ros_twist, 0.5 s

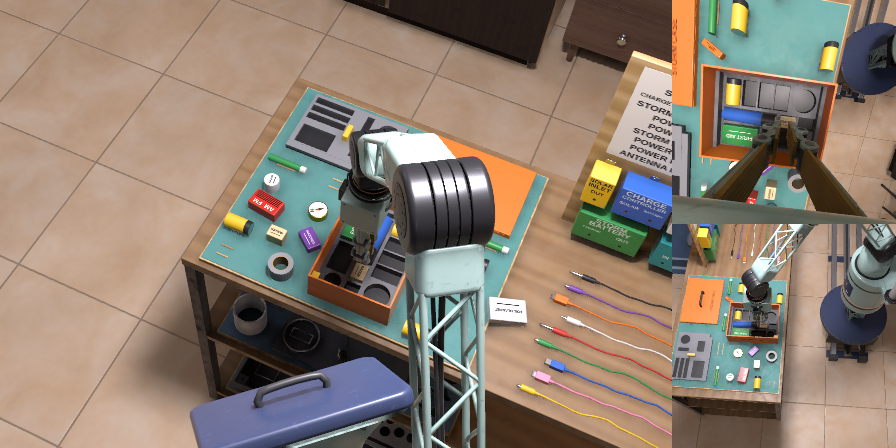R 689 236 924, 0 0 -100, -97 23 0, 13. Base. Camera -346 174 2612, 54 6 -84, 18 -98 4

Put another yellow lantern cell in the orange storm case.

twist: {linear: {x: -0.003, y: 0.002, z: -0.067}, angular: {x: 0.00, y: 0.00, z: 0.00}}
gripper: {position: 0.013}
cmd_vel: {linear: {x: 0.000, y: 0.000}, angular: {z: 0.000}}
